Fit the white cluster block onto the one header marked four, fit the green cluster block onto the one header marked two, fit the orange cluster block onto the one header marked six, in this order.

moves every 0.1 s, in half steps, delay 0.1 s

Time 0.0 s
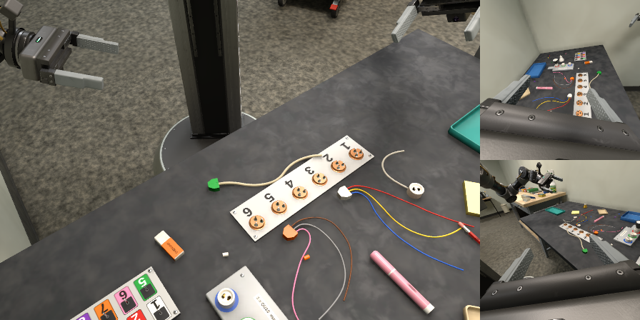C551 R442601386597525499502490401110e338597437 L579590384441529425438543565110e618597492

hold
B501500505
B505500517
B510500534
R503500498 L504502499 B515501549
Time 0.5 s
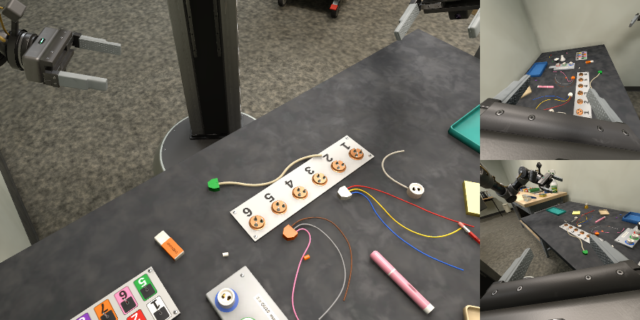C551 R445601384597525502504490401110e339597434 L582590386443529423436543563110e619597493

B518501562
R504500499 B520501571
R503500501 L501500502 B521501574
B521501572
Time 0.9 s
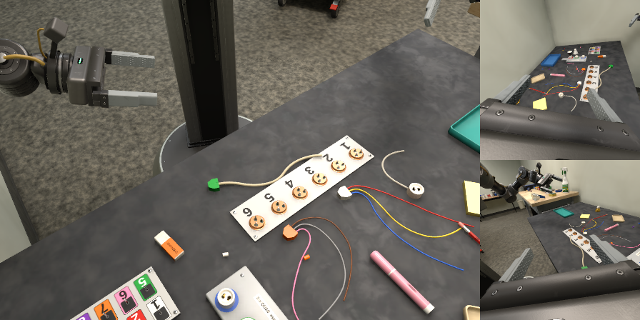C551 R468601374595525519522490403110e352597406 L602590400458529414425543551110e618597511

B520501567
B517501559
B513501545
L498498501 B508500527
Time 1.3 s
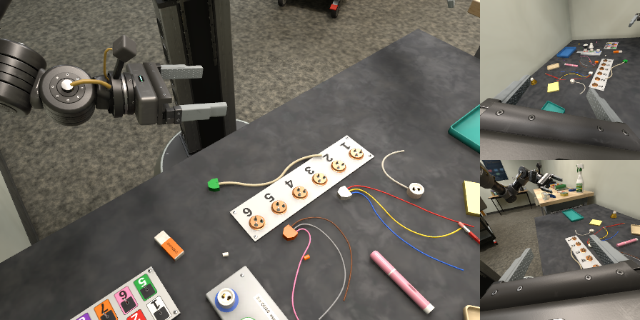C551 R491601368590525536539490409110e373597377 L619590417474529408417543537110e614597531

hold
R493500500 L496498498
L496498498
R497500499
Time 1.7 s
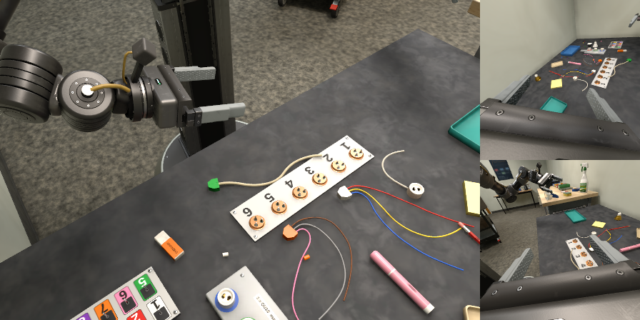C551 R495601367589525539542490410110e380597370 L621590421477529407416543534110e612597536

hold
hold
hold
hold
R522516493499500506460
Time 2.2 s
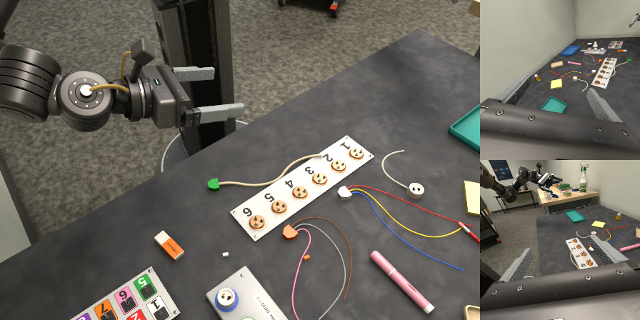C551 R495601367589525538542490410110e379597371 L621590421477529407416543534110e613597535

R546534486498500511460
R575550479497500517460
R587556476495500518460
R598560474494502520460
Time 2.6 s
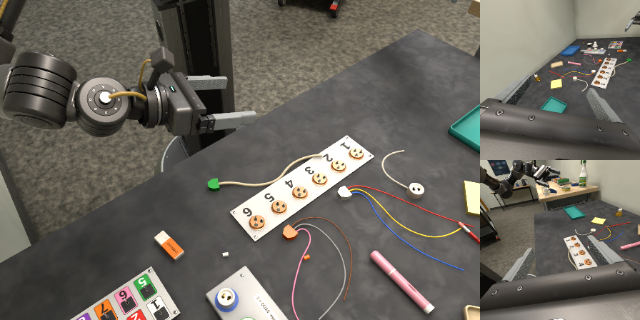C551 R502606365587531538543491410094e387598367 L621590421477529407416543534110e613597535

R599560473494502520464
R599560473494502520500
R600560470494502520500
R600562470494502520500
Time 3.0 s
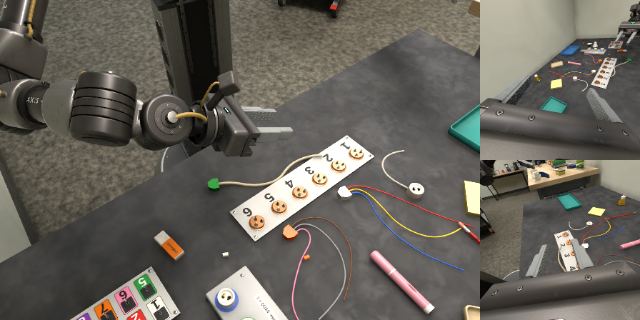C551 R523619360582544537544494410044e413598359 L621590421477529407416543534110e613597535

R600562470494502520500
R598568471494502523500
R592570473492502524500
R582576475493502526500
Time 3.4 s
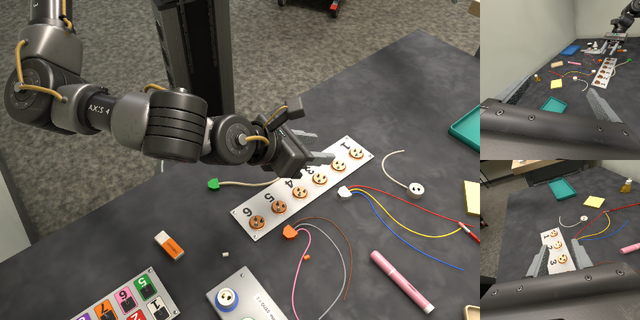C551 R539629356577554535544496410044e430595357 L621590420477529407416543534110e613597535

R567576478492502524500
R542570484494502523500
R522558490493502519500
R508536495496502512500
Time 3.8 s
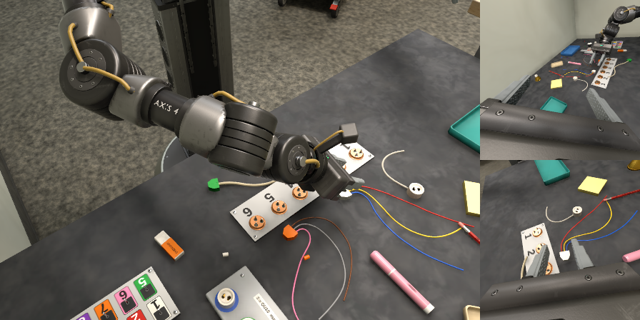C551 R552643352567566532544499410044e452588359 L621590421477529407416543534110e613597535

R503518498
hold
hold
hold
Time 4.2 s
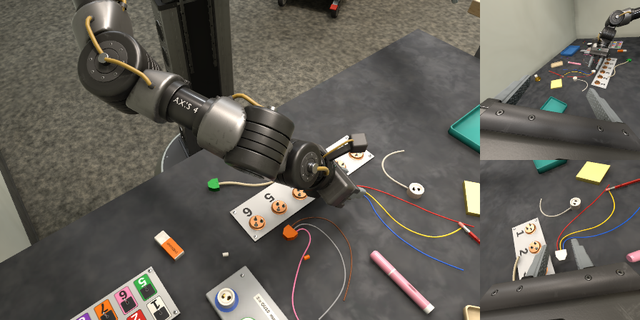C551 R554648351564571531543500410044e457587360 L621590421477529407416543534110e613597535

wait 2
R497514502500500500488
R498528504
R498534504
R499528503500500500496
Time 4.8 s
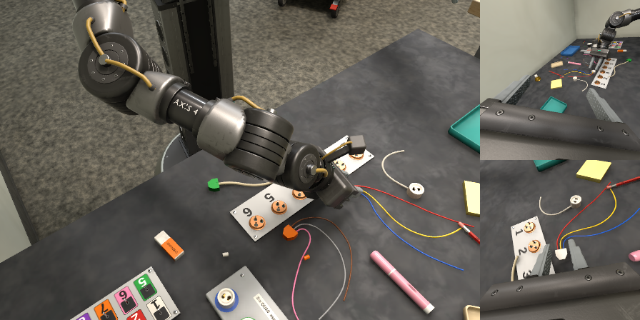C551 R553650352564571531543500410032e457588361 L621590421477529407416543534110e613597535

R498518501
R498510501
R499506498
R499508498
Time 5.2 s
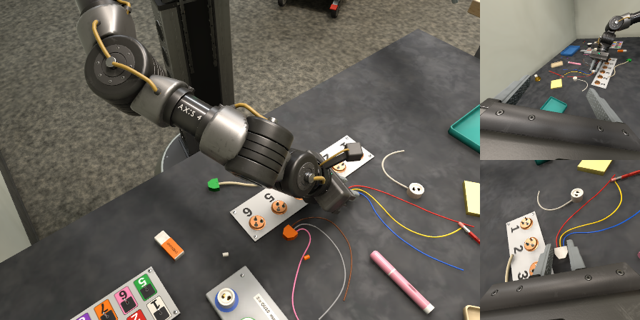C551 R553654352564571531543500410028e458590362 L621590421477529407416543534110e613597535

R500508500
hold
hold
R500500500500502500472
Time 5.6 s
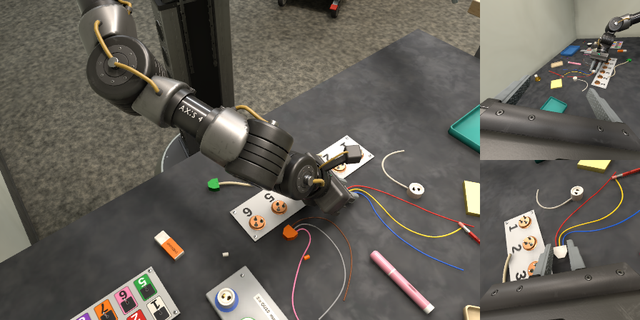C551 R553656352564571531543500410028e458590362 L621590421477529407416543534110e613597535

hold
hold
hold
hold
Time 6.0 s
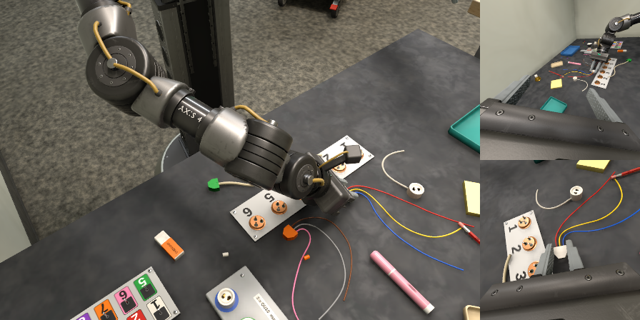C551 R553656352564571530543500409025e458590362 L621590421477529407416543534110e613597535

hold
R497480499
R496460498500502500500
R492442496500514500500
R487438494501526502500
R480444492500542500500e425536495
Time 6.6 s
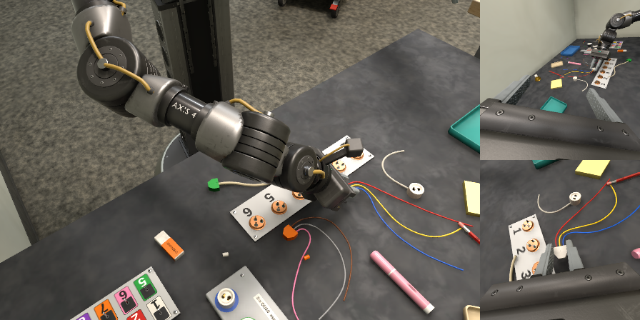C551 R553650352565571528540500408025e455590360 L621590421477529407416543534110e613597535

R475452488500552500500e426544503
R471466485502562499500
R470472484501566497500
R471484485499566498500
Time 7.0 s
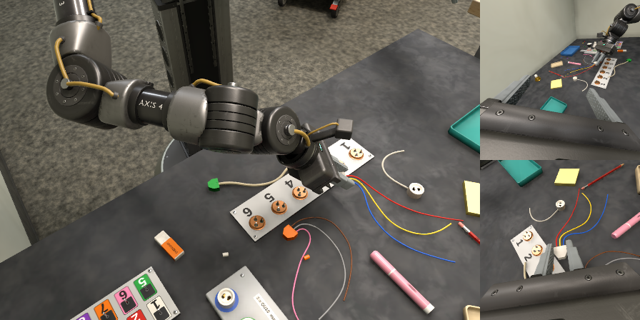C551 R548640349570571504504501400025e438599361 L621590421477529407416543534110e613597535

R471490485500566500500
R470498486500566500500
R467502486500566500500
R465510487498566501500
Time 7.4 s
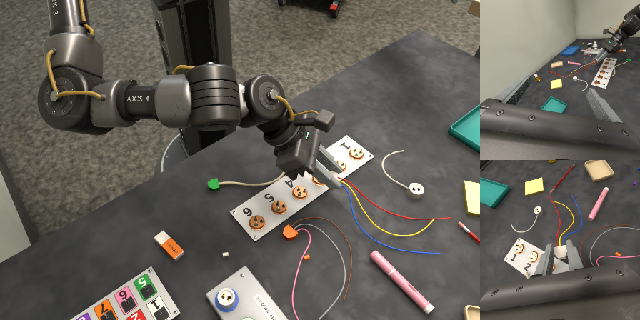C551 R543638347567571478468501405025e435603363 L621590421477529407416543534110e613597535

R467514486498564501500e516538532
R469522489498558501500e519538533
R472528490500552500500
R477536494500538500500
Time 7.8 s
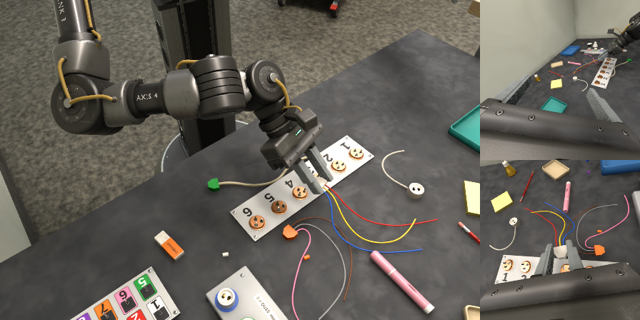C551 R536641344551570451430500429025e437611370 L621590421477529407416543534110e613597535

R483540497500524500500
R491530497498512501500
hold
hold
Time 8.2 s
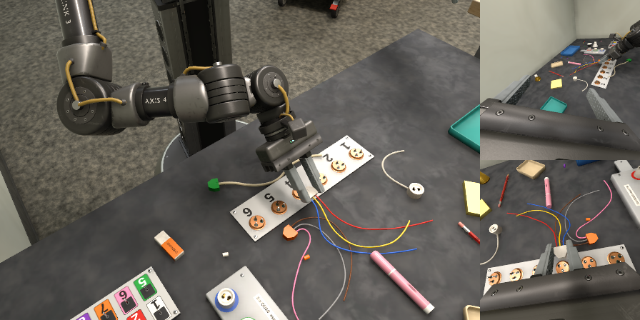C551 R533647343543570443420500440025e436612370 L621590421477529407416543534110e613597535

R501500502
hold
hold
hold
R497502517491502494500
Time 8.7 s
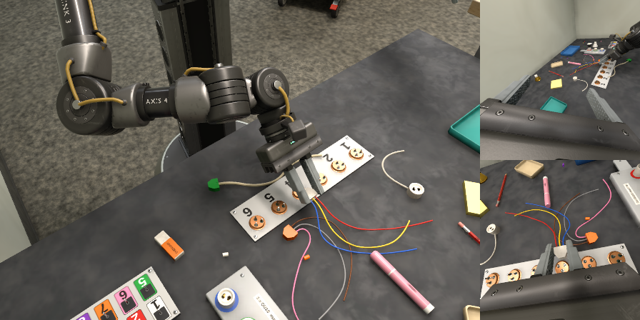C551 R533648343542570443420500440025e436612370 L621590421477529407416543534110e613597535

R492504532485502488500
R488506539478502485500
R485506529480500484500
R488510515486500490500
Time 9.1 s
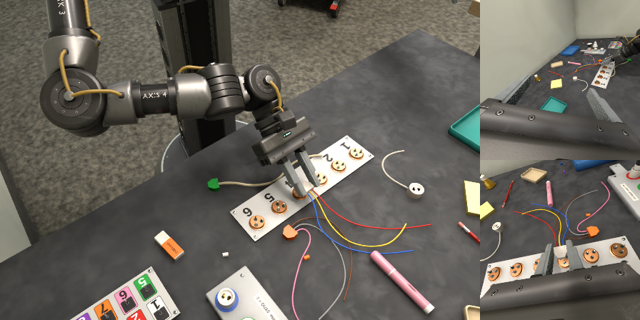C551 R532648348546561436419500441025e434604364 L621590421477529407416543534110e613597535

R492512505
R498512504
R498510501
R498512501
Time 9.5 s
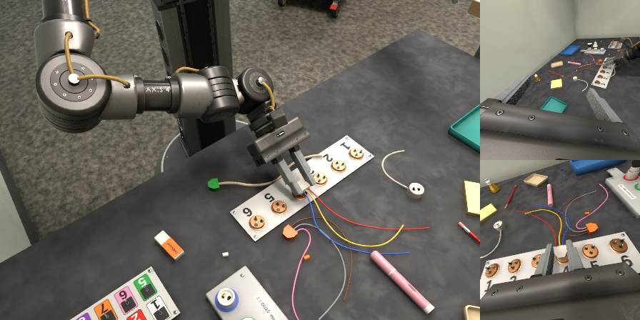C551 R531650349548557434419500441025e436594357 L621590421477529407416543534110e613597535

R500514500
R502520499
R503524498
hold
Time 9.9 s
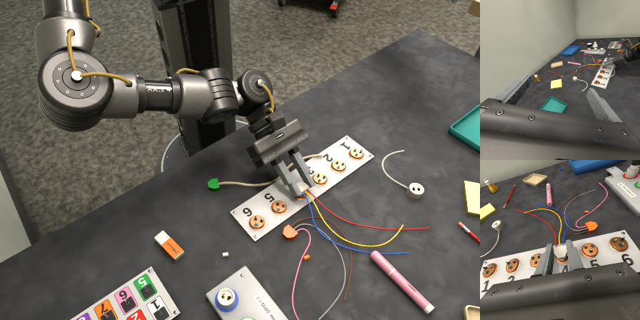C551 R531651349548556433419500442025e437593357 L621590421477529407416543534110e613597535

hold
hold
R502510499
R500502500501498502510
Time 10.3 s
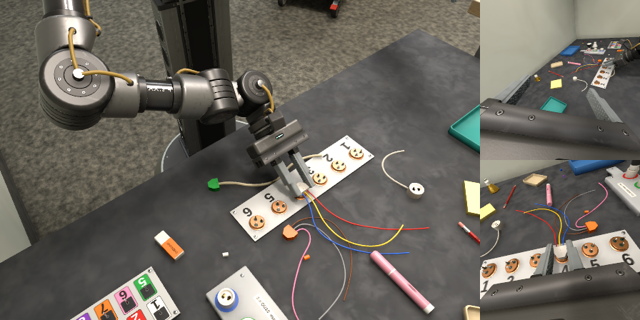C551 R531651349548556433419500442025e438592357 L621590421477529407416543534110e613597535

R498500501501498502508
hold
hold
R501498502503500501500
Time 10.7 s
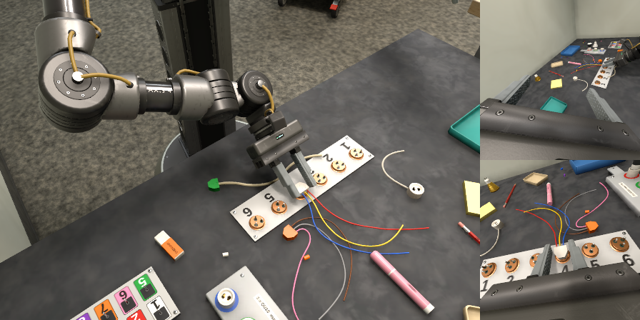C551 R531651349549557433419500441033e437593357 L621590420477529407416543534110e613597535

R503496505511500505500
R503492505518498512500e468588550
R499488506522498515500e480608571
R495484503522498515500e506600578
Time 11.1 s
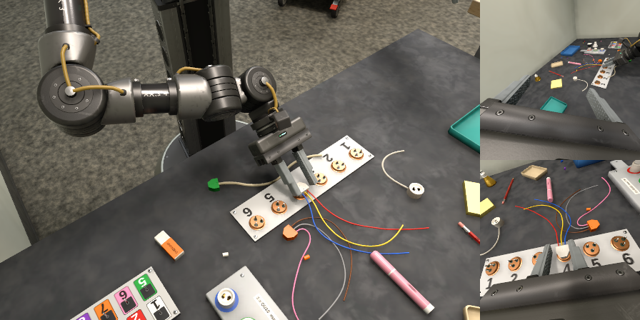C551 R531650350546564438420500440033e434601361 L621590420477529407416543534110e613597535

R494484502e515572562
R494484499506500506481e515540538
hold
hold
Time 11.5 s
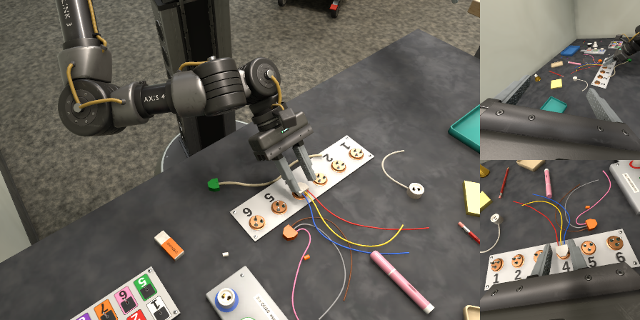C551 R530648350543571444420500440030e434615373 L621590421477529407416543534110e613597535

R500498500
R500500500
R500506500
R500514500
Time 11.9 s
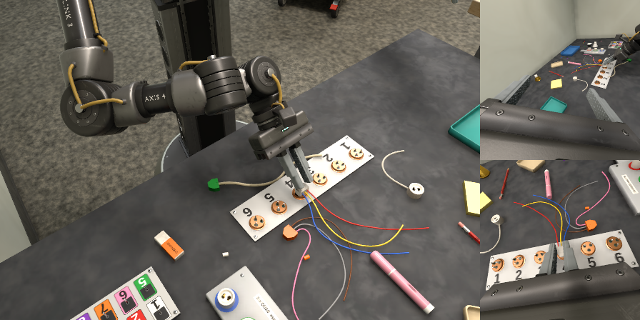C551 R530647350542571444420500440014e435616373 L621590421477529407416543534110e613597535

R501522497
R502528496
R504536495
R504544492
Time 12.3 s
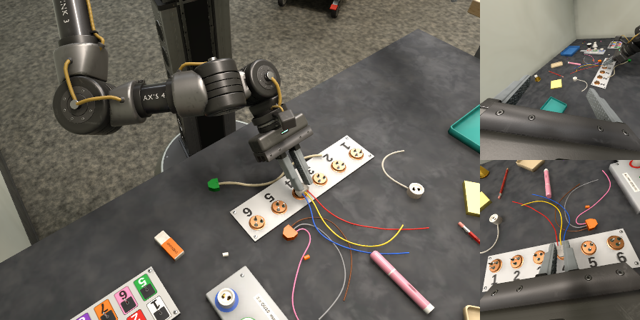C551 R530649350543570443420500440014e434613370 L620589421477528407416543534110e613597535

R503544493
hold
hold
hold
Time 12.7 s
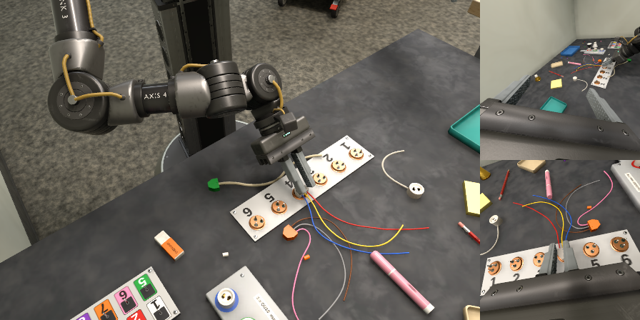C551 R532650350544569442420501440014e434609367 L621590421477528407416543534110e613597535

R496534498
R494520502
R492504505
R493490504
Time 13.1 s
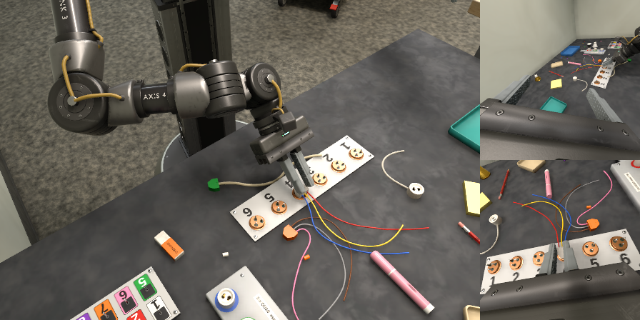C551 R531650350543569442420500440014e434610368 L621590421477529407416543534110e613597535

R496478501504500502531
R491466501
R481464503501496502500
R464468504500486500500
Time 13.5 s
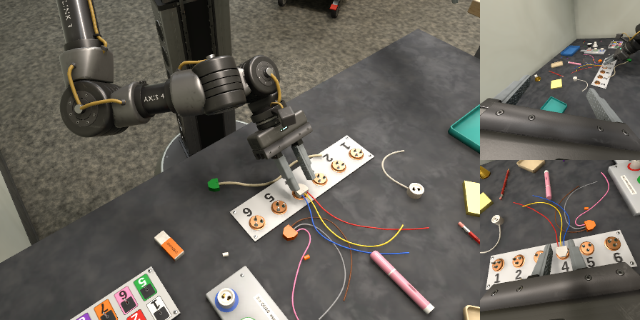C551 R529646351543571444420500440038e435616373 L621590421477529407416543534110e613597535

R449476502500474500500
R437484506500462500500e432518513
R432492509501452502500e411502499
R429500513501444502500e391488490
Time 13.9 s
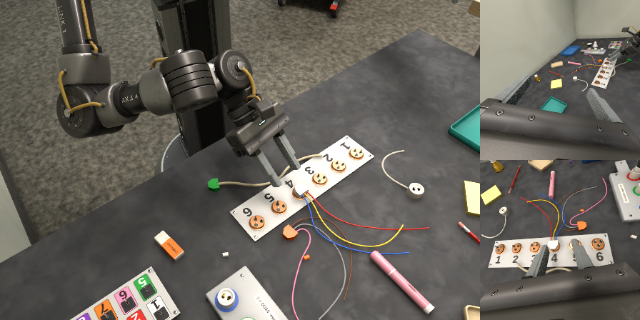C551 R520642351552571453433500426045e429622379 L621590420477529407416543534110e613597535

R428504514501440502500e381476487
R428506514501438502500e389474491
R428508514501436502500
R431512515501436502500
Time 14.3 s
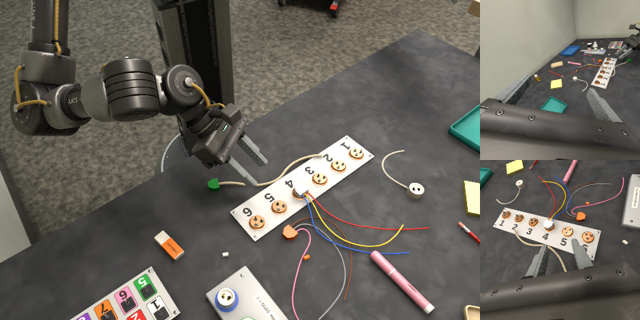C551 R507642354565572475465500406045e408619377 L621590421477529407416543534110e613597535

R433514515501438502500e414448482
R437514513500442500500e427448481
R440516511500448500500
R452520510502458499500
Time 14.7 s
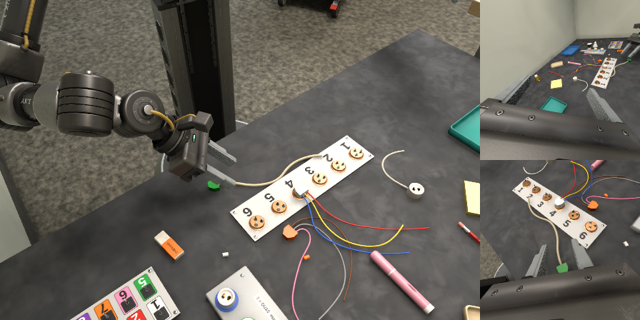C551 R494645356568573501503499400045e393611375 L621590421477529407416543534110e613597535

R464520507501468502500
R482516505501482502500
R492508503
R498504501500498500500
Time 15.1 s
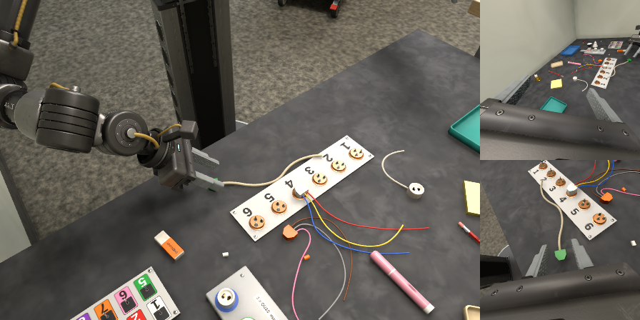C551 R488648357567573514521500402045e388608373 L621590421477529407416543534110e613597535

hold
hold
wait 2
R499516503500498500488
R499534506
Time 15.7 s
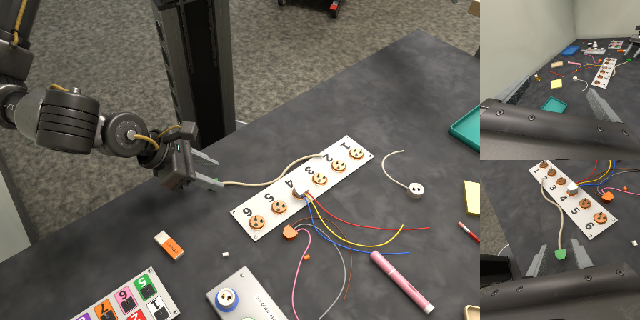C551 R488648357567573514521500402045e388608373 L621590421477529407416543534110e613597535

R497542507
R498536504
R498520501500500500500
R501512502
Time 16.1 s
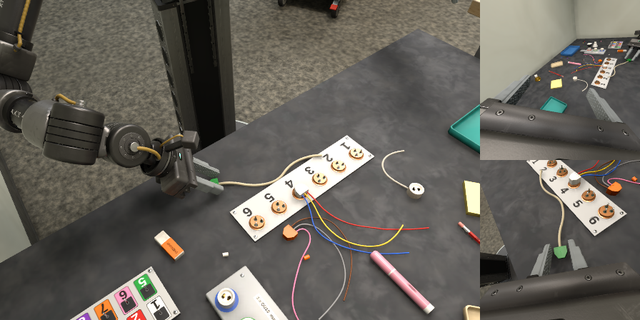C551 R488655358567573515522500403033e388610375 L621590420477529407416543534110e613597535

hold
hold
hold
R497500499500500500468
hold
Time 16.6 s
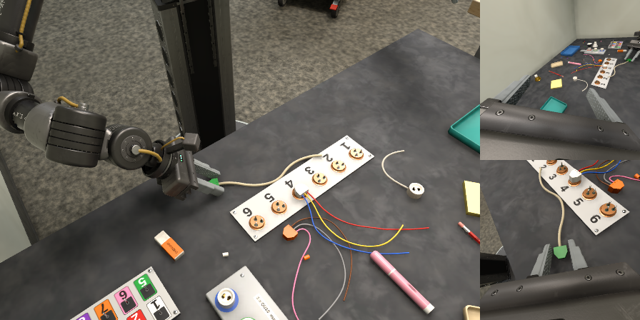C551 R488656358567573515522500402033e389611376 L621590421477529407416543534110e613597535

hold
hold
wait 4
R500478500
R503456501
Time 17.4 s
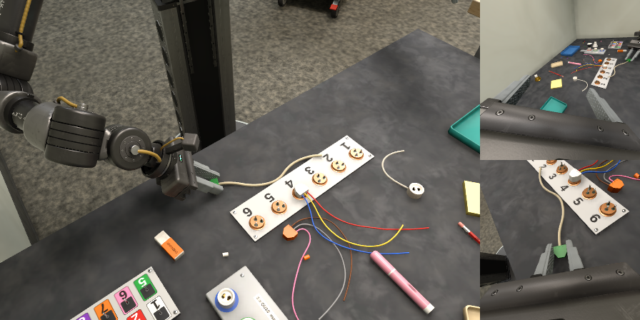C551 R488656358567573515522500402025e388610376 L621590421477529407416543534110e613597535

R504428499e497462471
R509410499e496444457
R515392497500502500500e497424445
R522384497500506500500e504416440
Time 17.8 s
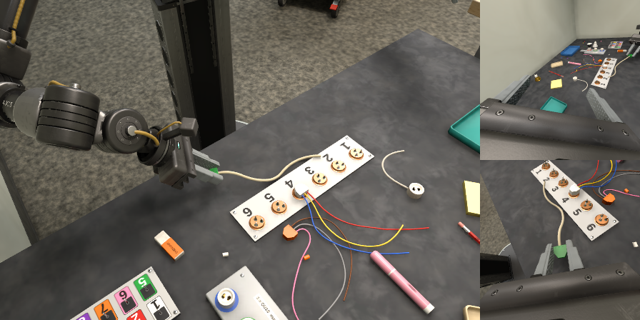C551 R488645358567573515522500402025e388604371 L621590421477529407416543534110e613597535

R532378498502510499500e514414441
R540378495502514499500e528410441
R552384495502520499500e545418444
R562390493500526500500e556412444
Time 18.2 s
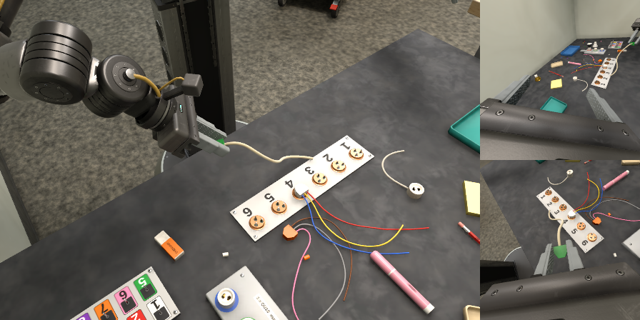C551 R494623358567573511516500401025e390589360 L621590421477529407416543534110e613597535

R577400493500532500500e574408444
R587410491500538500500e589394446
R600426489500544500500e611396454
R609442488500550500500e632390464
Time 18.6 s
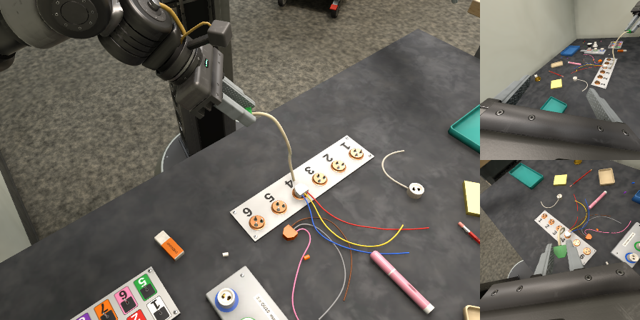C551 R509602356568573496493500400025e408567348 L621590420477529407416543534110e613597535

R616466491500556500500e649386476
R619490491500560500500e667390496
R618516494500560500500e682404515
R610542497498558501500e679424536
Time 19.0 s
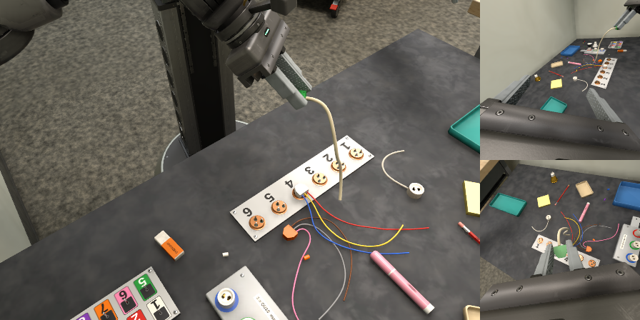C551 R528596355563573476463501407025e430551346 L621590420477529407416543534110e613597535

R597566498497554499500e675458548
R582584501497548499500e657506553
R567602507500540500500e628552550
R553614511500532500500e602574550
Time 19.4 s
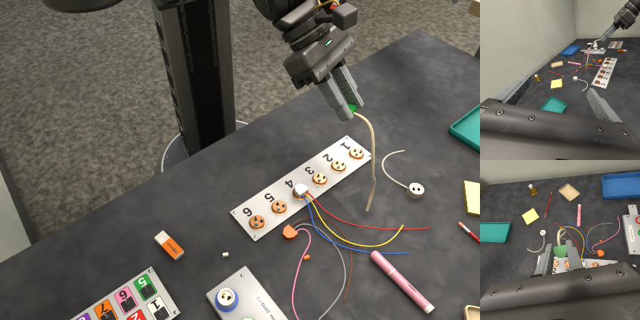C551 R547606355551573455434500425025e461542354 L621590421477529407416543534110e613597535

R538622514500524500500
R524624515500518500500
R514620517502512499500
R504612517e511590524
